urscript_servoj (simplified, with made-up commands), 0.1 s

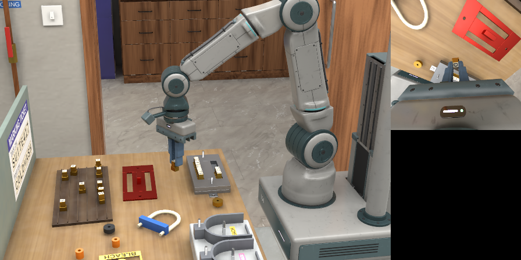R joints -11 6 -13 121 2 53 -37, 437 -7 91, 0 0 -100, 56 -83 0, 12. Torso joints 429. Base. Camera 578 1313 737, -13 -91 -39, -99 14 0
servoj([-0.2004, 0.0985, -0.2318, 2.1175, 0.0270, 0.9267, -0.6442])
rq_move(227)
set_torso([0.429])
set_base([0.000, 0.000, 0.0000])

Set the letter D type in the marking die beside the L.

servoj([-0.1498, -0.0085, -0.2395, 2.2383, -0.0050, 0.9187, -1.0768])
rq_move(255)
